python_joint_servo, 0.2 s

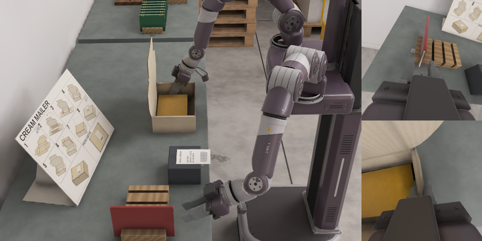R joints -6 33 43 87 13 -12 -8, 525 -150 32, 47 0 -88, 0 -100 0, 13. L joints 64 60 11 75 -88 -52 40, 462 617 116, 87 -2 -50, -1 -100 1, 37. Torso joints 718. Base. Camera 439 1548 1103, 3 -81 -58, -100 -1 -3
right.servo_j([-0.104, 0.574, 0.756, 1.518, 0.234, -0.202, -0.134])
right.gripper.move(0.013)
left.servo_j([1.122, 1.053, 0.199, 1.307, -1.534, -0.906, 0.700])
left.gripper.move(0.037)
torso.move(0.718)
base.move(0.000, 0.000, 0.000)

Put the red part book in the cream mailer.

right.servo_j([-0.103, 0.577, 0.751, 1.518, 0.241, -0.194, -0.140])
right.gripper.move(0.000)
left.servo_j([1.117, 1.057, 0.199, 1.304, -1.528, -0.902, 0.700])
